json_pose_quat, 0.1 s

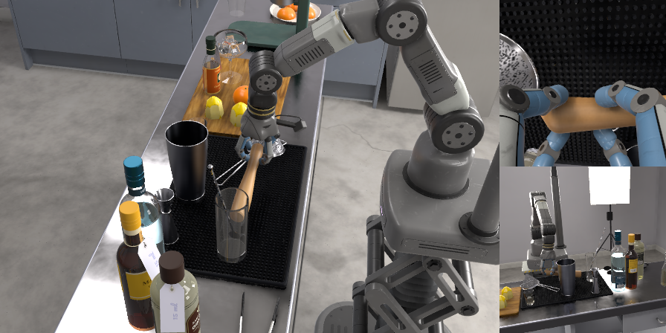R 427 26 87, 7 -11 -99, 74 67 -2, 34, tips 0 -25 123, 23 0 122, 0 23 122, -25 0 122. Camera 287 1044 915, 11 -75 -65, -99 -17 2
{"arm": {"position": [0.427, 0.026, 0.087], "rotation": [0.053, 0.402, 0.914, -0.034], "gripper": 0.034, "thumb": [0.000, -0.025, 0.123], "index": [0.023, 0.000, 0.122], "middle": [0.000, 0.023, 0.122], "ring": [-0.025, 0.000, 0.122]}}

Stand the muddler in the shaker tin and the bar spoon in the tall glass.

{"arm": {"position": [0.432, 0.031, 0.138], "rotation": [0.119, 0.344, 0.926, -0.102], "gripper": 0.019, "thumb": [0.000, 0.001, 0.109], "index": [-0.011, -0.001, 0.100], "middle": [0.000, -0.010, 0.101], "ring": [0.010, -0.001, 0.100]}}
